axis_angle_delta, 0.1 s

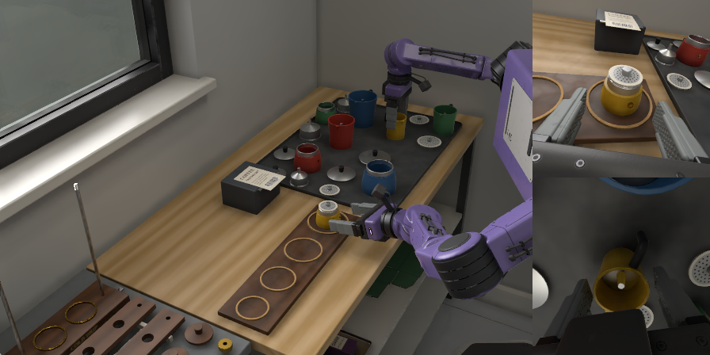R 290 -564 63, -1 0 -100, -50 -86 0, 75. L 482 -69 53, 73 -61 -31, -64 -76 0, 78. Camera 592 1180 940, 5 -85 -52, -100 -3 -5

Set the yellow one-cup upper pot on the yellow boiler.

right position: 0.0 0.0 0.0; gripper: 3.5
left position: 0.0 0.0 0.0
